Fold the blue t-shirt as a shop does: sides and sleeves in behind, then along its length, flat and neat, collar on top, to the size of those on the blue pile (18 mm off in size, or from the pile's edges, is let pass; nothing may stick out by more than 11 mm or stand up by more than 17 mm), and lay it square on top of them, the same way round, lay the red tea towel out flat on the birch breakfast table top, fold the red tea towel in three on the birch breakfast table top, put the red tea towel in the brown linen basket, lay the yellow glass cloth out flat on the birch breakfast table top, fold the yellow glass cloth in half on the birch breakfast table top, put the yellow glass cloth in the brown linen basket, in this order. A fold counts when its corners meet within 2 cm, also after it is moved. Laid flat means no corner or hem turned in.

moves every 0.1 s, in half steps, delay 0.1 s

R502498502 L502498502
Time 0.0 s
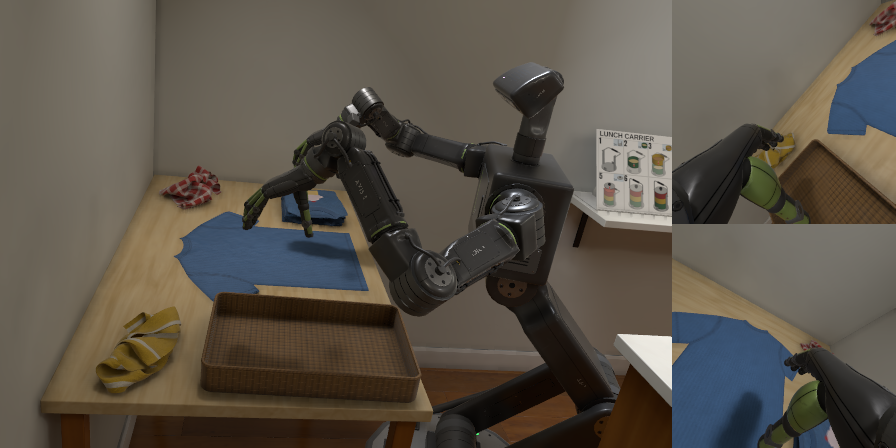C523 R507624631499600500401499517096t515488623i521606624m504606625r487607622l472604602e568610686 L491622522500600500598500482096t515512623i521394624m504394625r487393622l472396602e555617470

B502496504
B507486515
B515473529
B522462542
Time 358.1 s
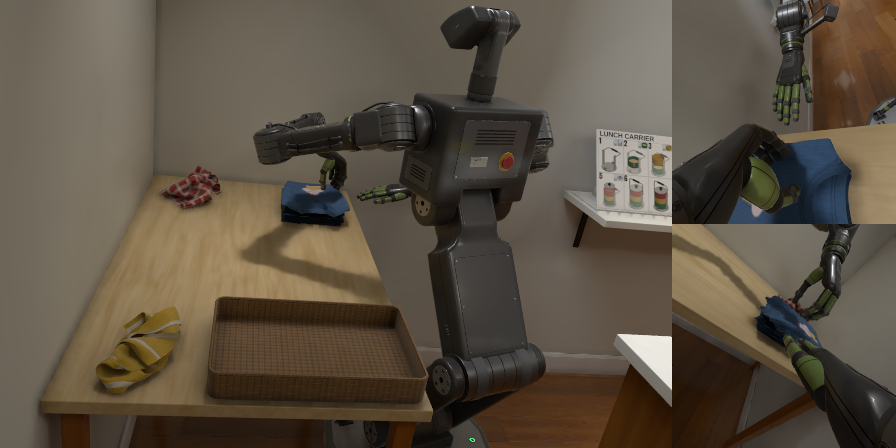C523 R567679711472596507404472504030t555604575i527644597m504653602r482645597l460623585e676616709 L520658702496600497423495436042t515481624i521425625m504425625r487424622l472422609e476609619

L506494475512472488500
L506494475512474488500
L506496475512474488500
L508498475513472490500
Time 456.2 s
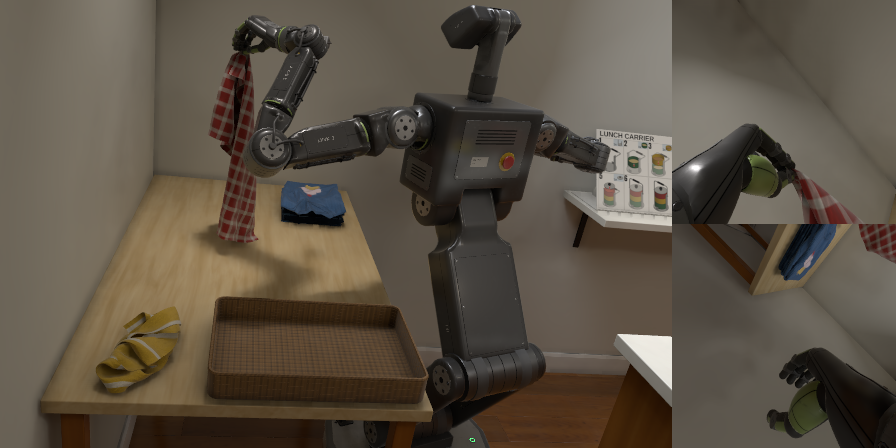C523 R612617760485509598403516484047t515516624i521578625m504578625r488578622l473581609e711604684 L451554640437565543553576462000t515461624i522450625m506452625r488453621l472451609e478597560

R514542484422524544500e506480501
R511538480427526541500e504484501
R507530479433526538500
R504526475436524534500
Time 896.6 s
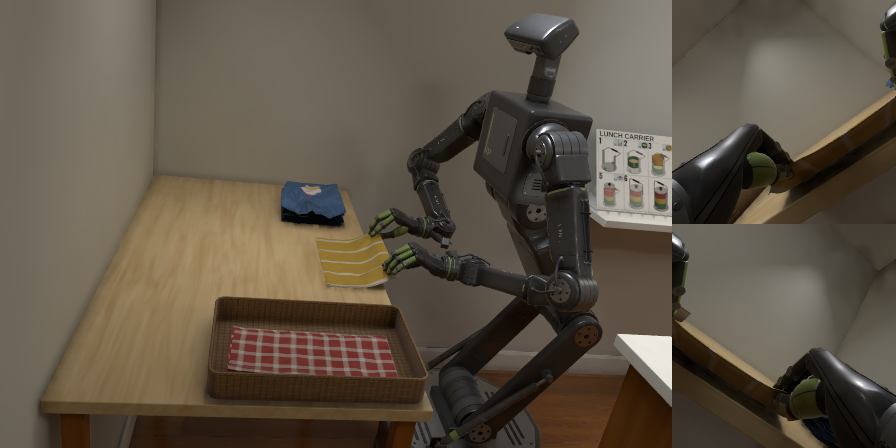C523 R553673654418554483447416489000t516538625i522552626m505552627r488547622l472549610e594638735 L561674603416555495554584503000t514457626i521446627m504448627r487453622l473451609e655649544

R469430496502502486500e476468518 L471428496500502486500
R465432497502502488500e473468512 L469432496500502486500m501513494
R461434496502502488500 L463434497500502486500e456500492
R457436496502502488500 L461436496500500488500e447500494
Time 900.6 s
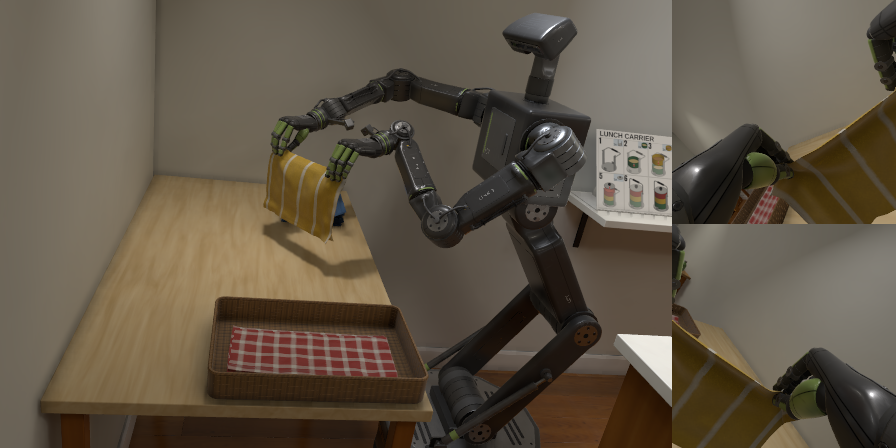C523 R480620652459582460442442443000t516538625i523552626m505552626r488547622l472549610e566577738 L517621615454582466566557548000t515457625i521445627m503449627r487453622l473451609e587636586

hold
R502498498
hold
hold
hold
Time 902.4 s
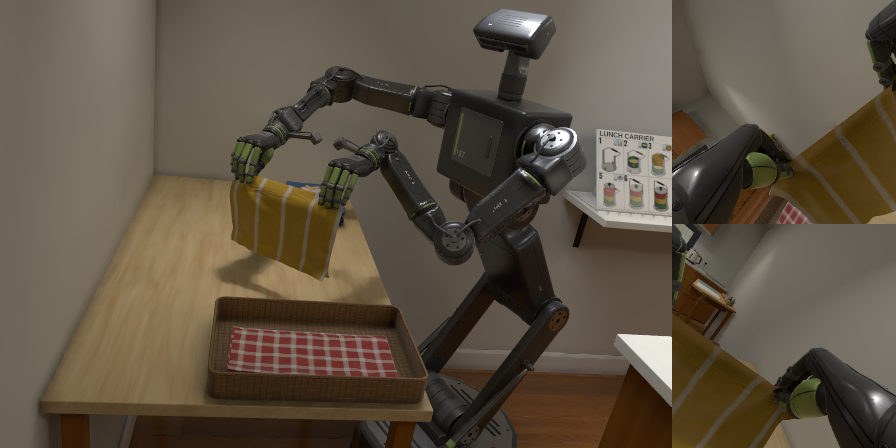C523 R466620580478582447468442425000t514540625i523552626m505551626r488547621l472549610e513577691 L513621560470582451543557570000t515457625i521445627m503449627r487453622l473451609e590636559

B533503580
B532503577
B531503574
B529503569
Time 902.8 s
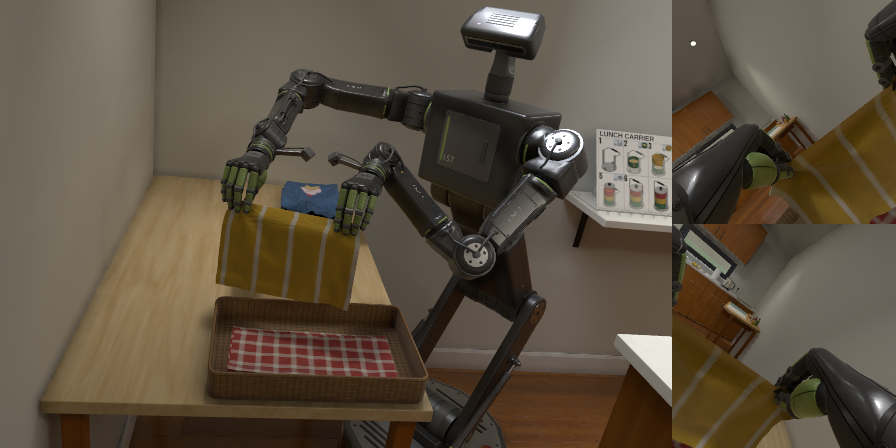C523 R471620539489582443484442420000t514541625i523552626m505551626r488547621l472549610e491577654 L521621530481582446528557577000t515457625i521445627m503449627r487453622l473451609e597636544

B527502563
B524502556
B520501547
B515501538
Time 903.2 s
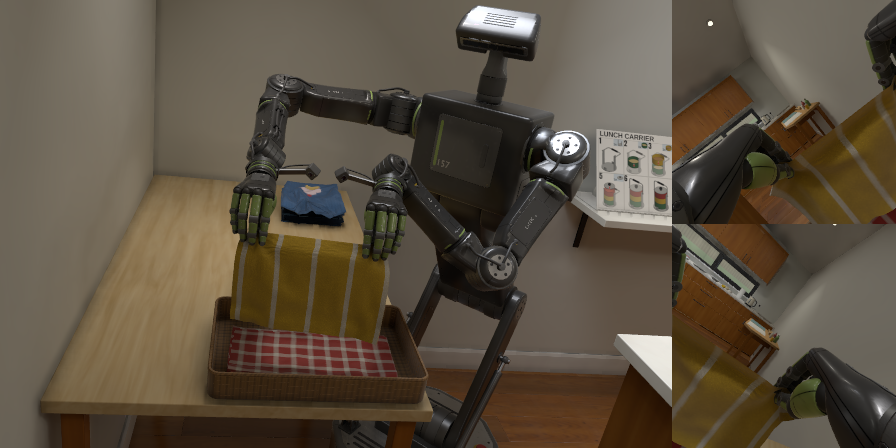C523 R485620500502582442502442418000t514541625i523551626m505551626r488547621l472549610e480577621 L536621501493582443510557581000t515457625i521445627m503449627r487453622l473451609e605636533

B511501527
B507500517
B503500507
hold
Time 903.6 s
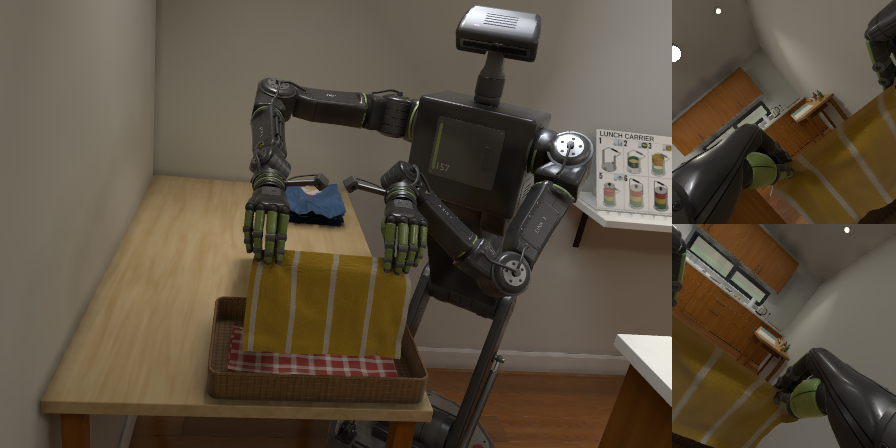C523 R493620485507582443509442419000t514541625i523551626m505551626r488547621l472549610e477577605 L543621491498582443503557582000t515457625i521445627m503449627r487453622l473451609e610636529

hold
hold
hold
hold
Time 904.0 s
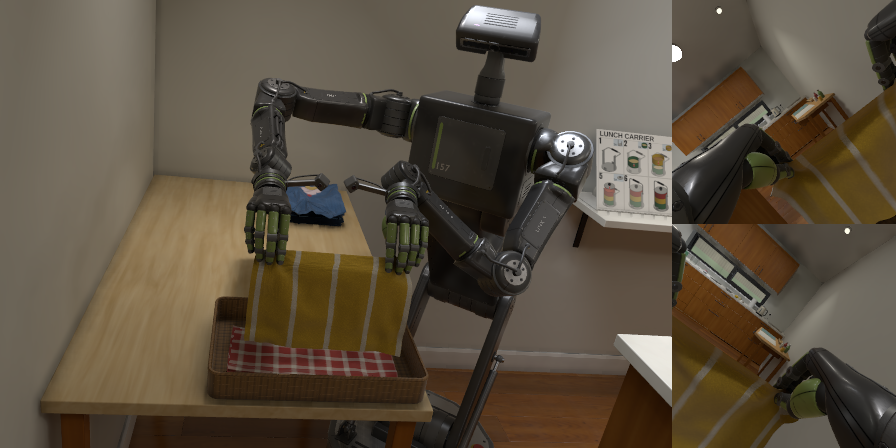C523 R493620485507582443510442419000t514541625i523551626m505551626r488547621l472549610e477577605 L544621491498582443503558582000t515457625i521445627m503449627r487453622l473451609e610636529

hold
hold
hold
R504498501 L504498501
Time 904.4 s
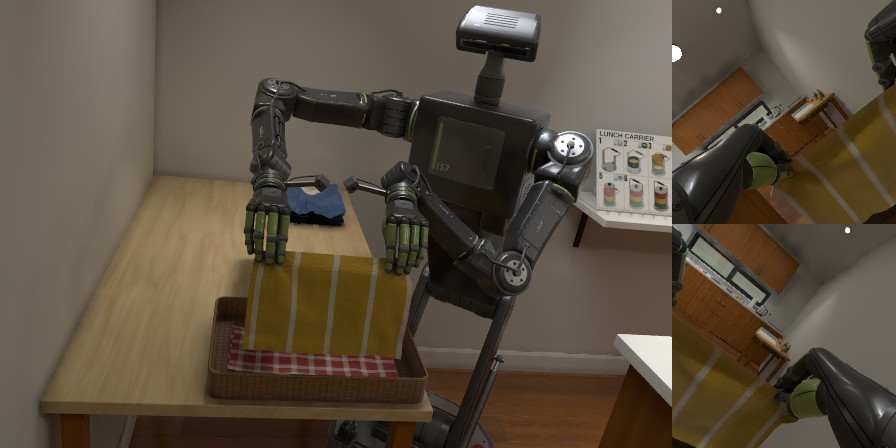C523 R493620485507582443510442419000t514541625i523551626m505551626r488547621l472549610e477577604 L544621491498582443503557582000t515457625i521445627m503449627r487453622l473451609e610636529

hold
hold
hold
hold
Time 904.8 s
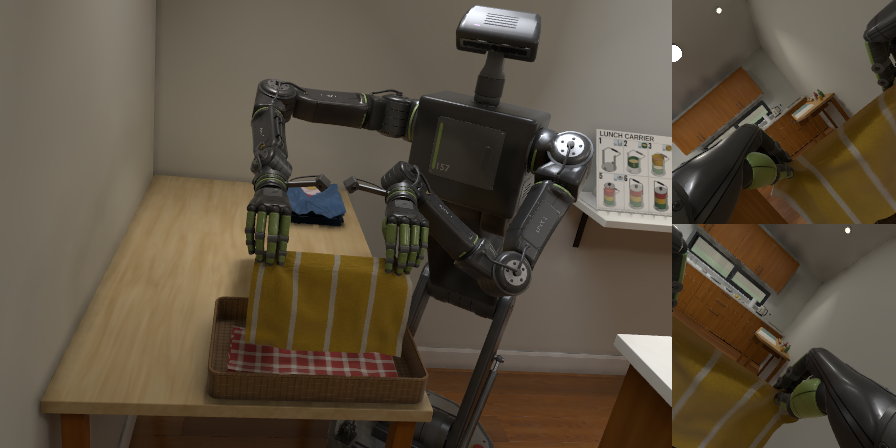C523 R493620485507582443510442419000t514541625i523551626m505551626r488547621l472549610e477577604 L544621491499582443502557582000t515457625i521445627m503449627r487453622l473451609e610636529

hold
hold
hold
hold
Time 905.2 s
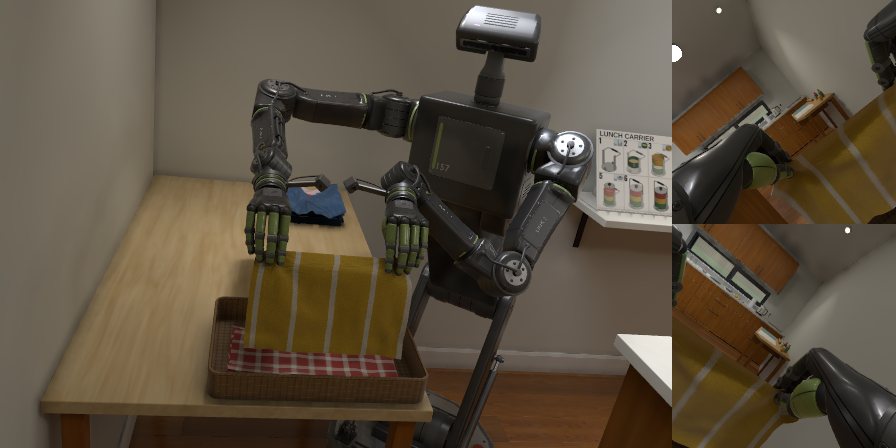C523 R493620485507582443509442419000t514541625i523551626m505551626r488547621l472549610e477577605 L544621491499582443502557582000t515457625i521445627m503449627r487453622l473451609e610636529

hold
hold
hold
hold
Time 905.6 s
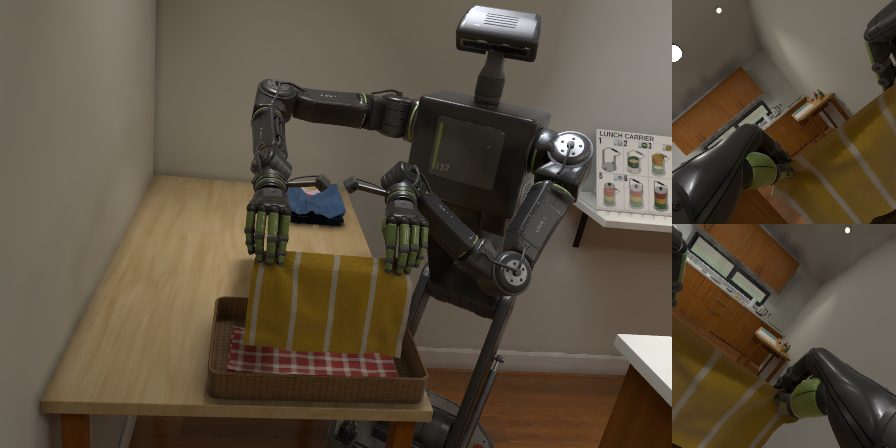C523 R493620485507582443509442419000t514541625i523551626m505551626r488547621l472549610e477577605 L544621491499582443502557582000t515457625i521445627m503449627r487453622l473451609e610636529

hold
hold
hold
hold
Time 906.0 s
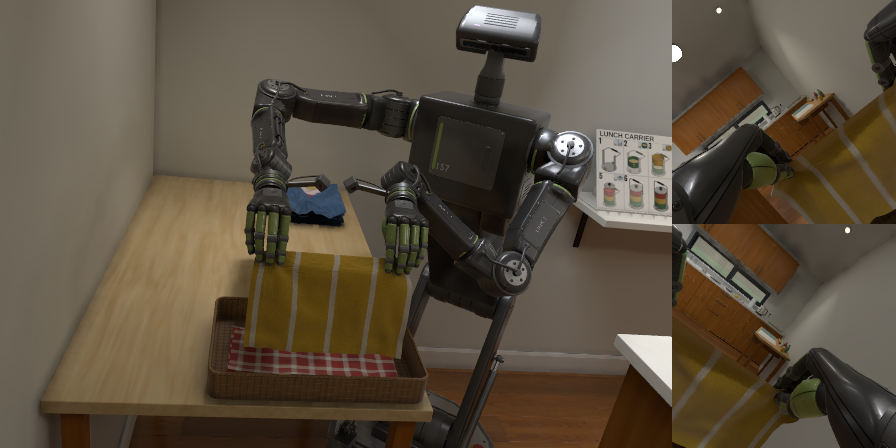C523 R493620485507582443509442419000t514541625i523551626m505551626r488547621l472549610e477577605 L544621491499582443502557582000t515457625i521445627m503449627r487453622l473451609e610636529

hold
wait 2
R502500500 L504500499
R502504498 L503504495e506494489
R501510494 L505510491e508496489
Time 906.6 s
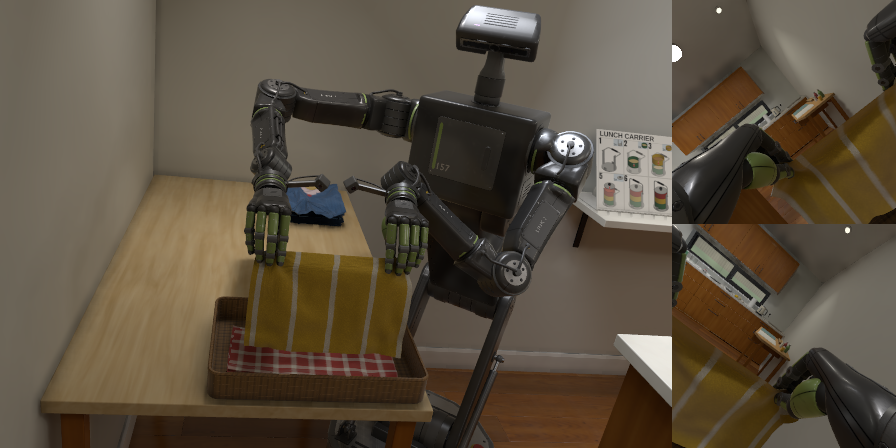C523 R493620485507582443509442419000t514541625i523551626m505551626r488547621l472549610e477577604 L543621491498582443502557582000t515457625i521445627m503449627r487453622l473451609e610636529

R503514492502500500500 L504514489e509502495
R503518492502500502500 L504520489502500500500
R501518492 L504522489
R501524492502502502500 L506524489502500500500
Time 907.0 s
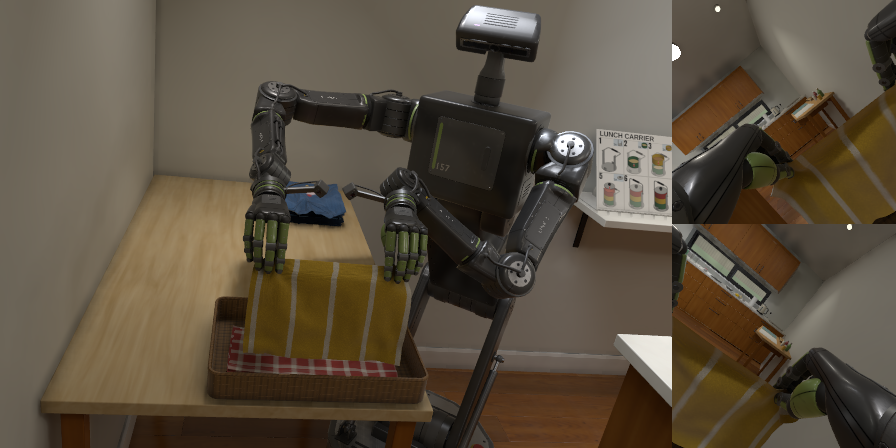C523 R493624483507582444509443418000t514541625i523551626m505551626r488547621l472549610e478579602 L543625489499582443503557582000t515457625i521445627m503449627r487453622l473451609e612637528

R503524492 L506524489
R503524493 L507526491502500502500
R503526493502500500500 L505526493
R503526495 L505526495502500500500
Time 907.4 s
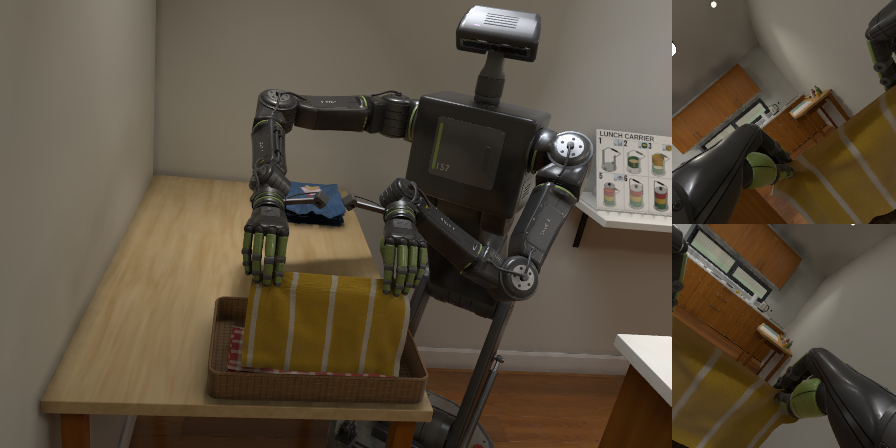C523 R493629481506583444509444418000t514541625i523551626m505551626r488547621l472549610e478583600 L544630486498583444503556583000t515457625i521445627m503449627r487453622l473451609e614639529

R501526496502500502500 L505526495
R502526498 L506526497502500500500
R502526502502500502500 L504526501504500499500
R501522510502500502500 L503524508
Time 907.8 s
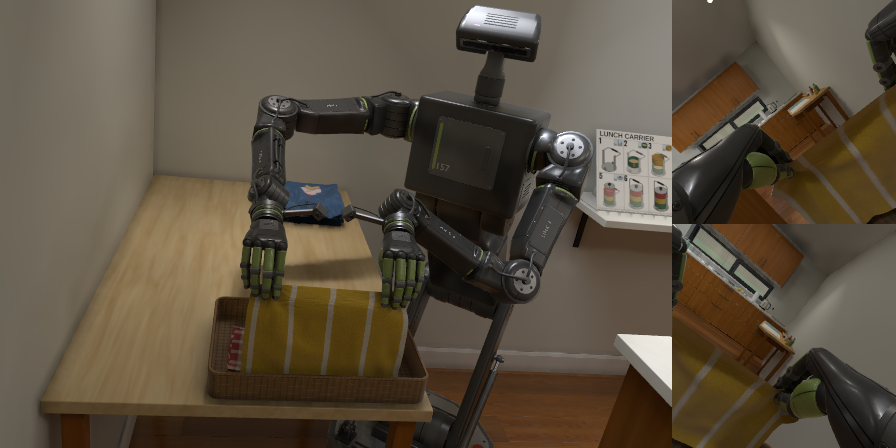C523 R493635480506584446509445417000t514541625i523551626m505551626r488547621l472549610e480586598 L544636485498584445503555584000t515457625i521445627m503449627r487453622l473451609e616641530

R498520516502500502500 L502520514
R497514523502500502500 L501516520502500500500
R500510526 L502512526e497504507
R500510528504500499500 L502510528504500499500e497502507
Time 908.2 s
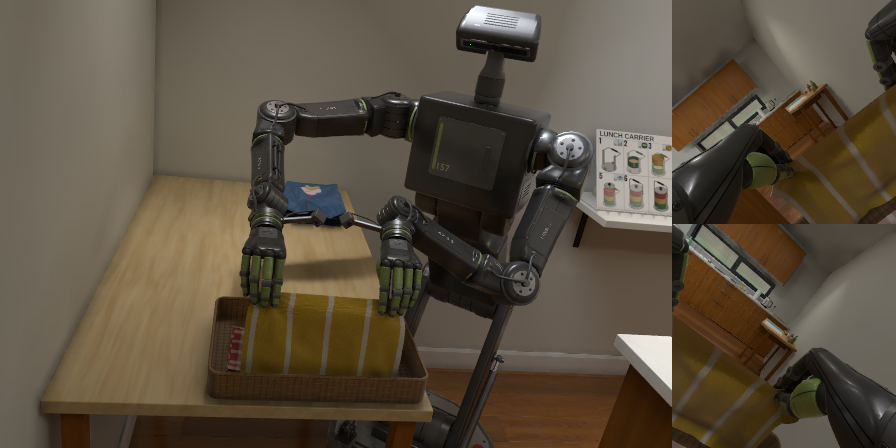C523 R492640482506585447509447416000t514541625i523551626m505551626r488547621l472549610e479589600 L543641488498585447503553585000t515456625i521445627m503449627r487453622l473451609e617643532

R500510526504500501500 L502510526
R498510525504500501500 L502512524504500501500
R498516525504500501500 L501516522504498501500
R499516522504500501500 L501516522504498499500e497504507
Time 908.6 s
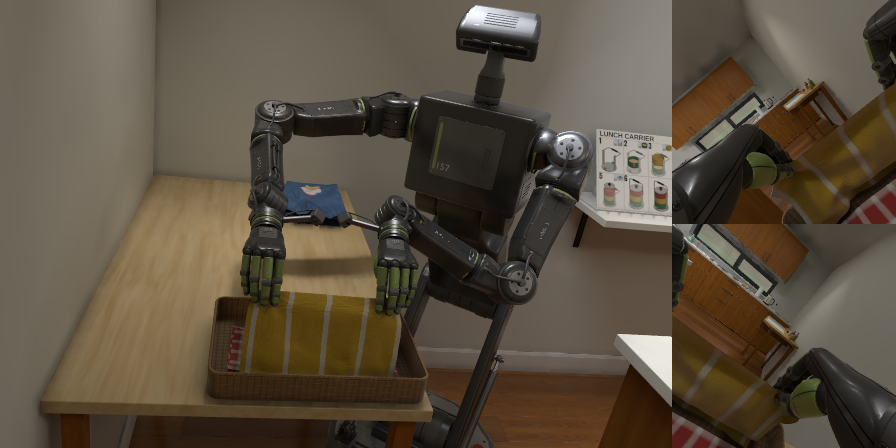C523 R492643488505586449509449414000t514541625i523551626m505551626r488547621l472549610e477590604 L543644493498586449503551586000t515456625i521445627m503449627r487453622l473451609e616644534

R499516522504500501500 L501516522504500499500e498500500
R501514518504500499500 L503514518504500499500
R500510514504500499500 L504510514504500499500
R500508512 L503508510
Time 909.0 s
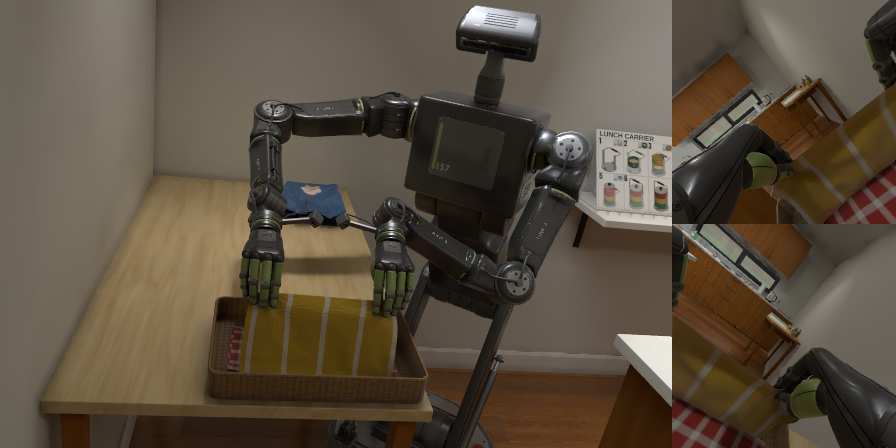C523 R491646492505587452510451413000t514541625i523551626m505551626r488547621l472549610e477591607 L542648498498587451503549587000t515456625i521445627m503449627r487453622l473451609e616644535

R501504508502500502500 L503504506502500500500
L503502504
hold
hold
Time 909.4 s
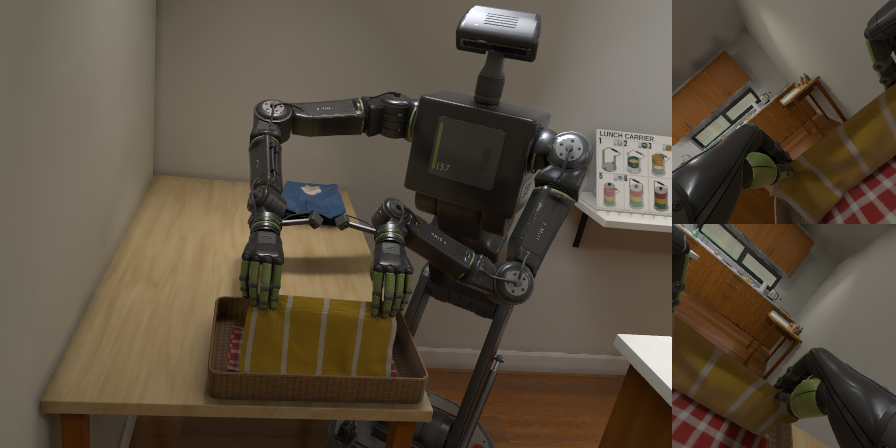C523 R491648493505588453510453412000t514541625i523551626m505551626r488547621l472549610e476590607 L542649499499588453503547588000t515456625i521445627m503449627r487453622l473451609e616645536

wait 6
R501500506 L505502505502500500500e499496494
R501506510502500502500 L503506510e499496492
R500512516504500501500 L502512514504500499500e500498498
R499516520506500501500 L501518518506500501500e498498500
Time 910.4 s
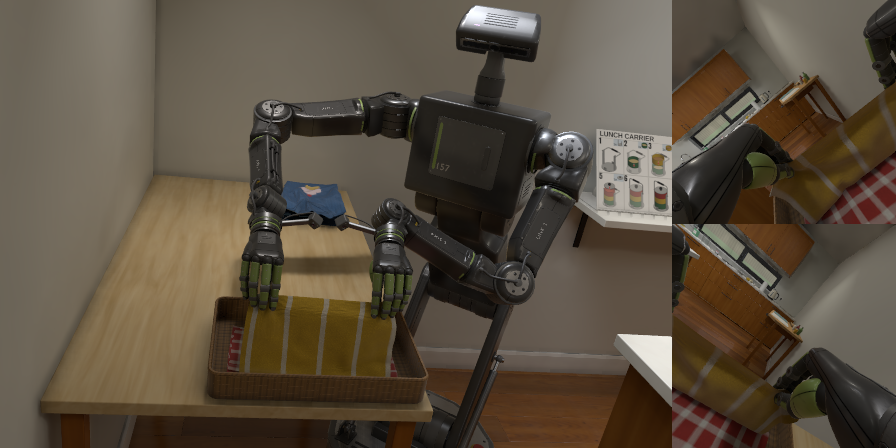C523 R491649494505589454510454412000t514541625i523551626m505551626r488547621l472549610e476591608 L542650500499589454503546589000t515456625i521445627m503449627r487453622l473451609e616644536

R498522525508500501500 L502522524508500501500e498500502
R498526527508500501500 L502526526508500499500e498500500
R500526528508500501500 L500528528508500499500e495496497
R498528531508500501500 L500528528508498499500e495494495
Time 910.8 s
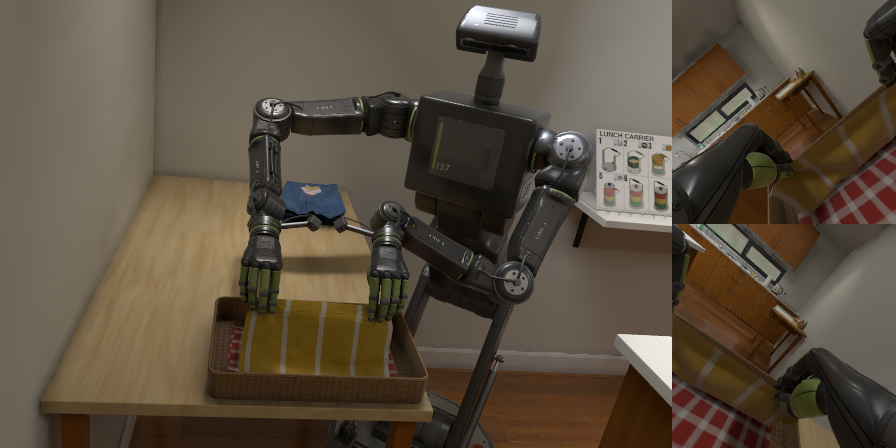C523 R490654499505591459510458410000t514541625i523551626m505551626r488547621l472549610e476590609 L541655505498591458503542591000t515456625i521445627m503449627r487453622l473451609e616645536

R498530531508500501500 L500530528508498501500e496500501
R498530529508500503500 L500530528510500501500e498500502
R500528528508500503500 L502530528510500499500e498498498
R500528528508500501500 L502528528508500499500e495494495
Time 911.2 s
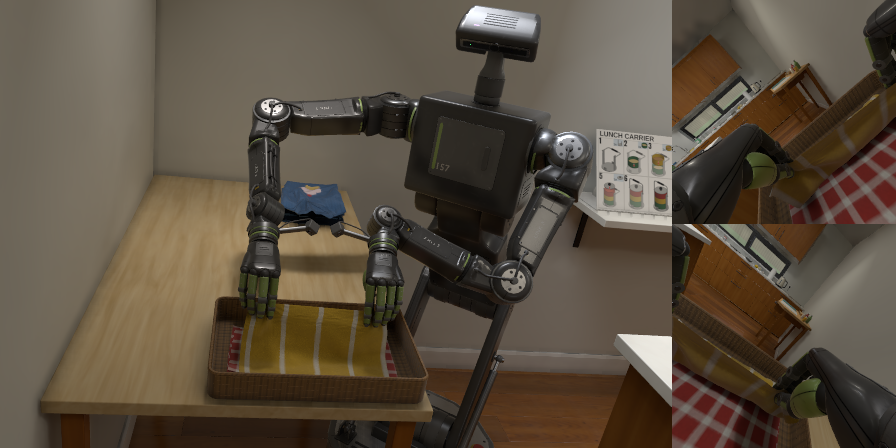C523 R490660504504593463510463408000t514541625i523551626m505551626r488547621l472549610e475591612 L541661510499593463502537593000t515456625i521445627m503449627r487453622l473451609e615644536

R498530529508500501500 L500530528508500499500e495494493
R498526529508498503500 L500528526510500501500e495492493
R498526531508498503500 L500528526510500501500e493492493
R500524526508500501500 L502526526508500499500e493492495
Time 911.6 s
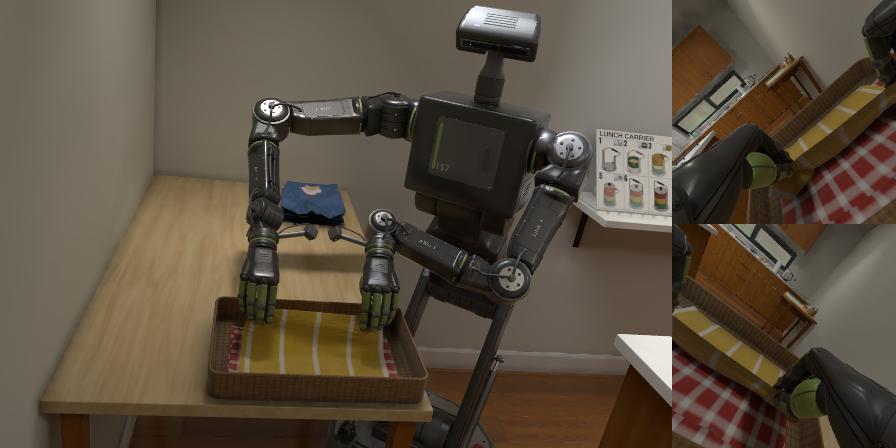C523 R489667511503595470510470405000t514541625i523552626m505551626r488547621l472549610e475591613 L540668517499595469503531595000t515456625i521445627m503449627r487453622l473451609e615643534

R500522524508500501500 L502522524508500499500e493494497
R499516520506500501500 L501516520506500499500e494496499
R500510516 L502512516504500499500e493496497
R502508512502500502500 L504508512504500499500e495494495
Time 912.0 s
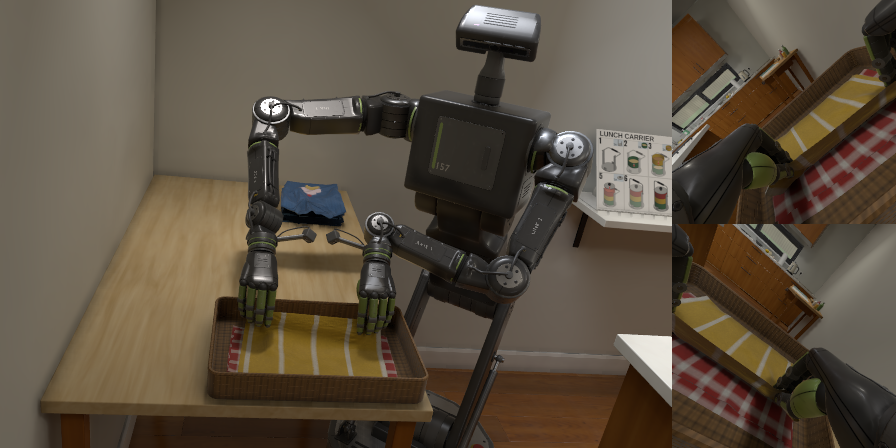C523 R488672516503597474511474404000t514541625i523552626m505551626r488547621l472549610e475590614 L539673521499597474503526597000t515456625i521445627m503449627r487453622l473451609e613642534

hold
hold
hold
hold
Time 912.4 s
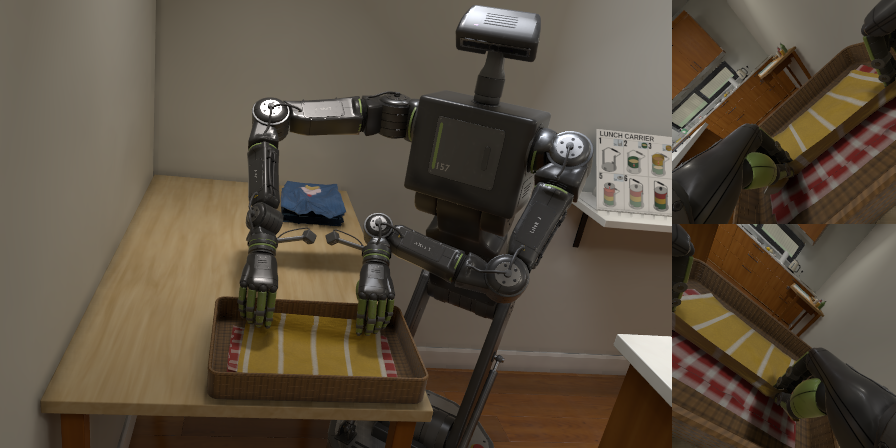C523 R488673517503597476511475404000t514541625i523552626m505551626r488547621l472549610e475591615 L539674523499597476503524597000t515456625i521445627m503449627r487453622l473451609e613641533

R501496506500500500500t504527487i497485493m500493496r499503501l499503500 L503500506t503470486i498518492m502508495r500497500l499498501
R499496510t502507496i498502499m499507499r499511501l498510501 L501500510t501493496i499501498m501493498r500489501l497487502e493492495
R500498512t501483500i499522501m499524501r498530502l499528501 L502498512t500519500i500484499m501479499r499473501l498474501e493490491
R502498512t500474501i496526500m500527501r499531501l500526500 L501496510500502500500t500526500i500479499m500477500r500472501l500476500e493490491
R503496510t500469501i498524499m500521499r501521499l501519499 L502496512t499533500i500479499m500482500r501482499l502480498e493492493
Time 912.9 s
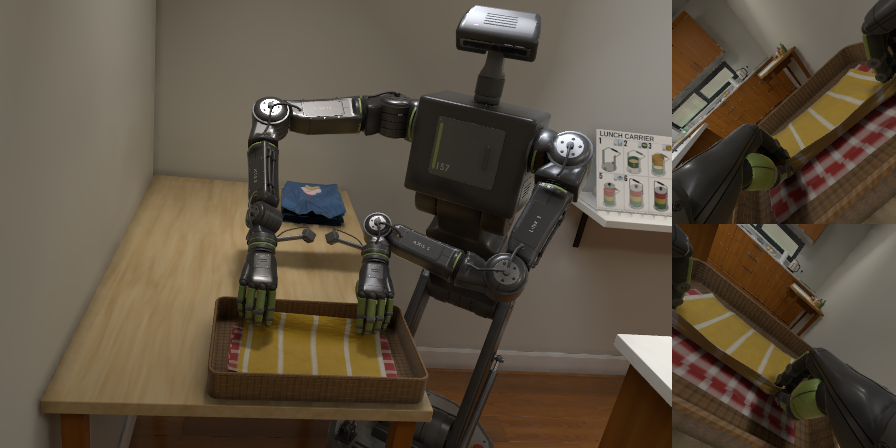C523 R488673519503597476510475404001t515542623i523557626m504559626r486558623l470559611e474591616 L539675524499597476503524597000t516456624i521441626m504442625r487442623l470439611e612640532

R503494510t500483500i498512498m500509498l502509499 L501496510500502500500t499519499m500488499r501492498e493490493
R501494510498500500500r501502498l501506499 L501494510498502500500i500496499m500494499r500496499l501494499
R501492510t500499500i500501500 L501494508496502501500t500501500
R503492508498500500500t500501500 L501492508e500510512
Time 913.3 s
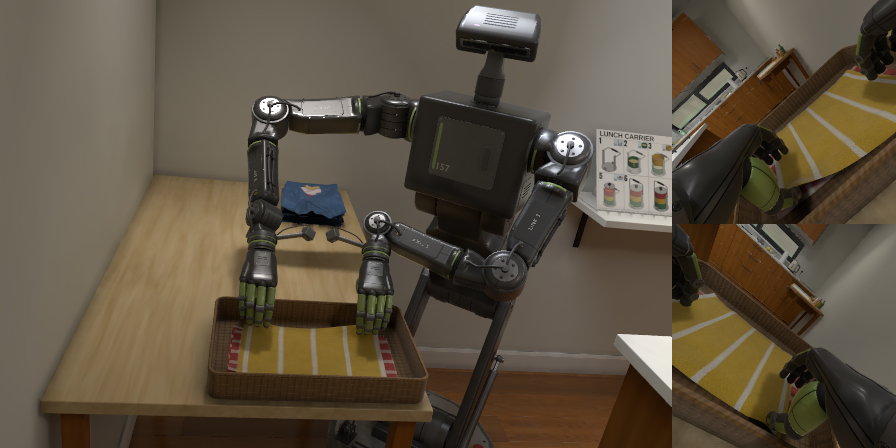C523 R488673521503597475511475404051t515514624i521579625m504579625r487579622l472579610e474591619 L539674526499597476504524597049t515485624i521421625m504423625r488423622l472420609e611639531

R505490505 L501490506498502500500r500499500e505518521
R503488506498500498500 L503488506498502500500e508520525
R503486504496500499500 L503486504496502501500e505518523
R503486504 L503486504e503514518
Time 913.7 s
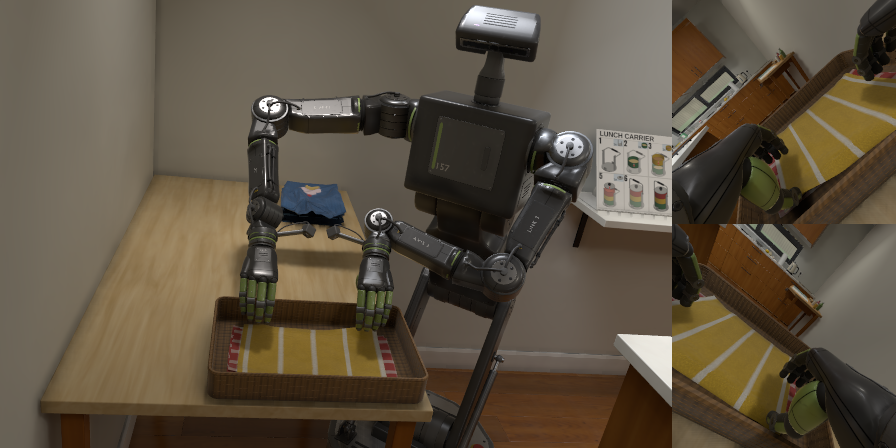C523 R488671522503596474510474404050t515515624i521580625m504579625r487580621l472582609e474591621 L539672528499596474506526596050t515486625i521421625m504421625r487420622l472418609e612642535

R505484503 L503486504498502500500e502510516
R502482502498500500500 L503484504498502500500e502510516
R502484502496500501500 L502484502496502501500e500510516
R503486504 L502488502498502500500e500506512
